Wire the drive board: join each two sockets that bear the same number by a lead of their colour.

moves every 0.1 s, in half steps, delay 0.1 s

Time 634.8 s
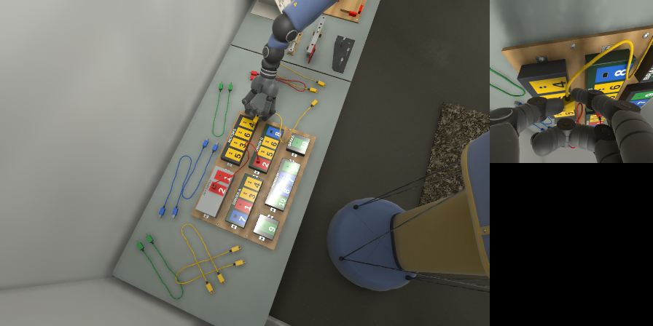C571 R500761386477579442585487448000t500478665i515508675m485474618e604625464

R504486497
hold
hold
hold
R503474493497512495500
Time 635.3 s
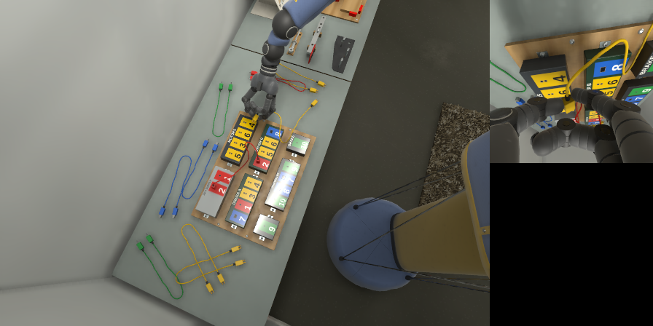C571 R500759386478579442585486449000t500478665i515508675m485474618e606624465

R505456487491524487500
R507456482488538480500e522494510
R508472478485546475500e518500507
R506482478482552473500e518506507
R506488478480552471500
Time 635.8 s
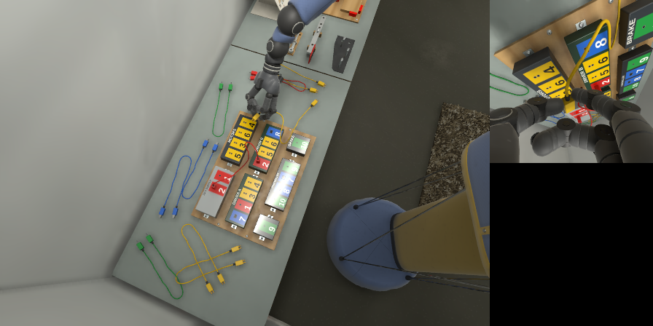C571 R501751383473577443563469429000t500478665i515508675m485474618e610623467

R506488478480550473500
R506490478478550474500
R508492480478552472500
R508492480476552472500
R506494480476552472500
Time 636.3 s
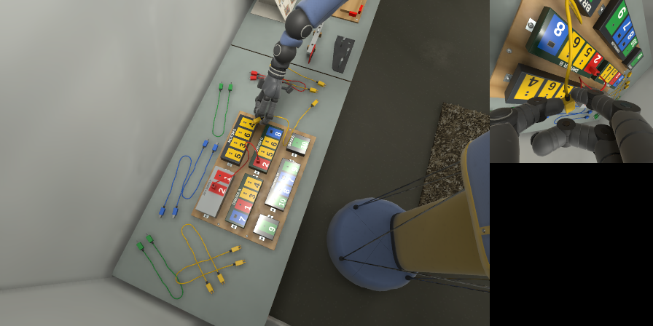C571 R502750378466575443515445418000t500478665i515508675m485474618e615625469

R506496480476550474500
R504496481474548475500e506508501
R508498480472550473500
R506494480472548475500
R507496482472548475500
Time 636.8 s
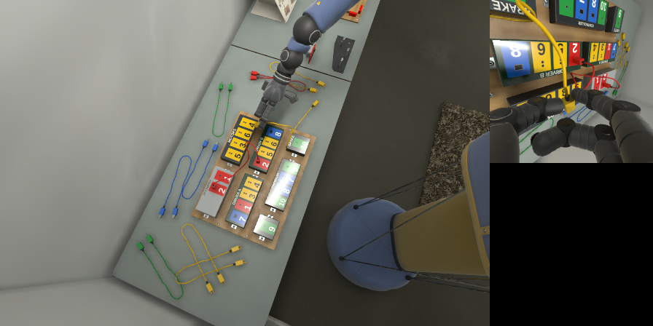C571 R503749373459572444465431437000t500478665i515508675m485474618e619628469

R506496480470548473500
R506498480470548473500
R507498482468548474500
R509500482468548474500e506508501
R506500480469546476500
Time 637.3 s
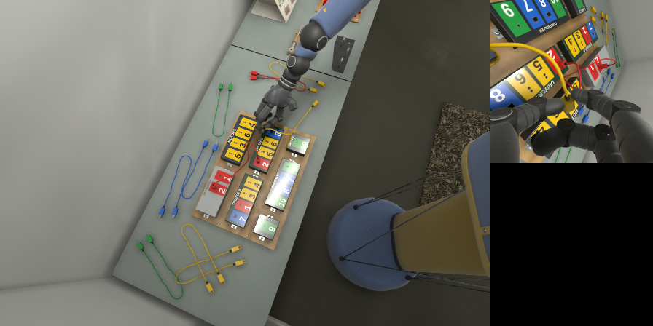C571 R505749369452568445429433479000t500478665i515508675m485474618e622631470

R506500478467546476500
R508502480464546475500
R506502480465544477500
R506504480465542477500
R506506480462544475500
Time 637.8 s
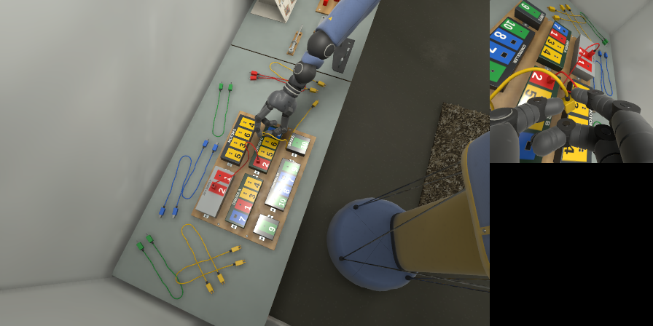C571 R506750365446564446416453529000t500478665i515508675m485474618e623634470

R506506480462544475500
R508510478462542475500
R506512480463542477500e495516495
R504516481461540477500
R506526480463536479500
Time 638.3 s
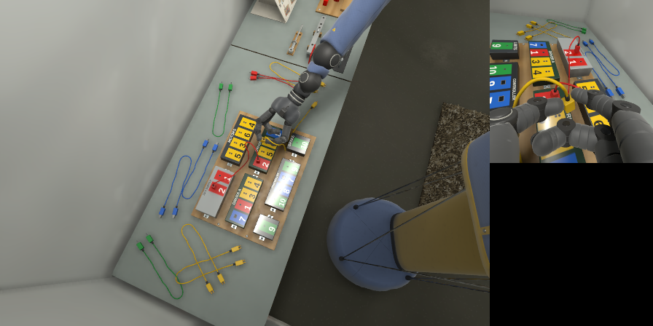C571 R507753360440560448429489569000t500478665i515508675m485474618e624639469

R507536482470530484500
R505538487482518491500
R503534493493506497500
R502520498
hold
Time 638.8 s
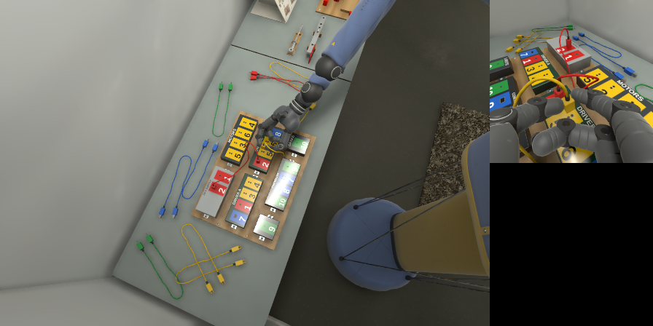C571 R507762357437557448442510581000t500478665i515508675m485474618e621646467

hold
hold
R502506500502500498500
R502514502501500496500
R502516500499500496500
R502514500
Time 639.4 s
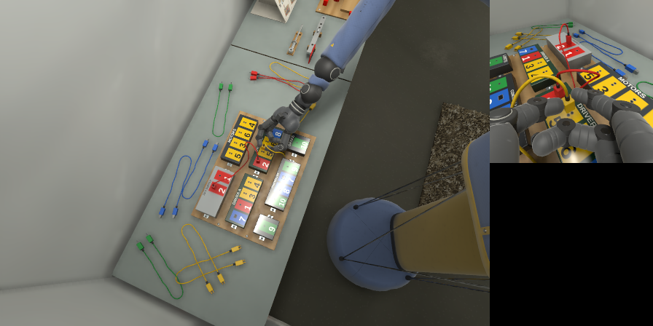C571 R507764357438558448442510581000t500478665i515508675m485474618e621647466

R502506498500500498500
hold
hold
hold
R500500498502500502500
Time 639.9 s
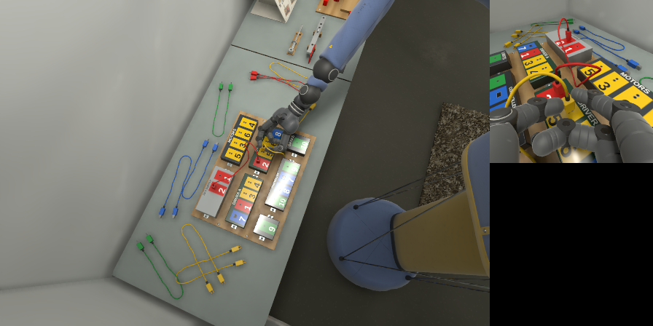C571 R507767358439559448442512581000t500478665i515508675m485474618e620648466

R500502498
R499504496
R499502496
R501502496
R502502498
